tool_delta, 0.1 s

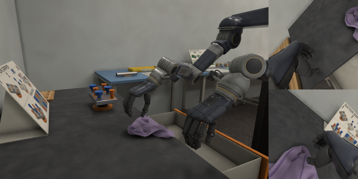R 8 275 692, -17 98 -11, -90 -20 -38, 38, tips 15 20 124, 21 74 126, 4 73 125, -12 74 122, -28 76 109. L 186 271 478, 0 100 0, 97 0 24, 41, tips 15 -19 125, 21 -75 126, 3 -75 126, -12 -75 122, -27 -77 109. Base. Camera 1213, 0 25 97, 100 0 0

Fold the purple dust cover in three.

R493483496508497515501t500500500i500500500m501500500r500500500l500500500 L500500500500500500501t500500500i500500500m500500500r500500500l500501500 B500500500
